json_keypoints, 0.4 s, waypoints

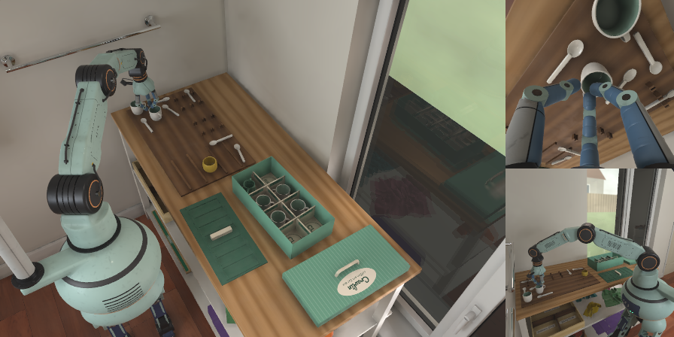R 533 -411 97, 3 -10 -99, 26 -96 10, 10, tips 0 -22 147, 8 4 147, -7 4 147. Base. Camera -956 -32 1274, 58 -35 -73, -52 -85 0
{"arm": {"points": [530.3, -398.7, 216.7, 529.5, -396.2, 95.8, 537.4, -425.2, 98.9], "thumb": [0.0, -22.4, 147.0], "index": [7.6, 4.3, 147.3], "middle": [-7.2, 3.9, 146.9]}, "base": [0.0, 0.0, 0.000]}

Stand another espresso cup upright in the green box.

{"arm": {"points": [529.8, -399.3, 184.3, 529.5, -397.3, 63.4, 537.0, -425.4, 66.5], "thumb": [0.0, -22.1, 147.0], "index": [7.0, 4.3, 147.0], "middle": [-6.6, 4.0, 146.6]}}
